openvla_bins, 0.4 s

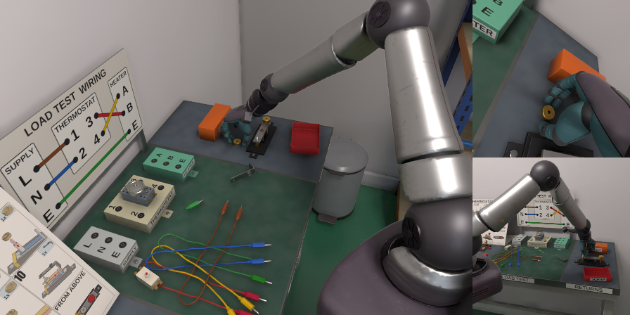R 4 -51 1072, 4 74 67, -86 -32 41, 30, tips 15 25 124, 24 70 125, 6 70 125, -10 41 58, -22 40 53. Camera 696, -4 -74 -67

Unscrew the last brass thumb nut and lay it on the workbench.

127 120 121 128 128 128 83 128 128 128 128 128 128 128 128 128 128 128 130 129 127 132
